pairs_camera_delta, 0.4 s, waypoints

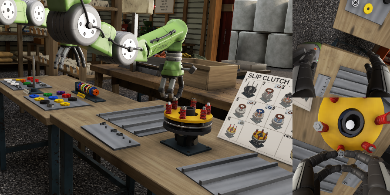R 93 9 1223, -5 98 21, -47 16 -87, 12, tips 18 -14 130, 18 14 131, -18 7 127, -18 -7 127. L -370 -155 1573, -6 97 22, 56 -15 81, 126, tips 19 74 147, 18 -74 147, -18 -74 146, -18 74 147. Base. Camera 1250, 6 -97 -22

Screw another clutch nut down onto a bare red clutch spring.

R: position x=+12 y=-1 z=+9 rotation rx=-2.6 ry=+50.3 rz=+11.6 grip=-12 thumb thumb_x=+0 thumb_y=+1 thumb_z=-1 index index_x=+0 index_y=-2 index_z=-1 middle middle_x=+0 middle_y=+5 middle_z=+2 ring ring_x=+0 ring_y=-5 ring_z=+2 | L: position x=+0 y=+0 z=+0 thumb thumb_x=+0 thumb_y=-1 thumb_z=+1 index index_x=+0 index_y=+1 index_z=+0 middle middle_x=+0 middle_y=+0 middle_z=+0 ring ring_x=+0 ring_y=+1 ring_z=-1 | base forward=+0 left=+0 turn_left=+0.0
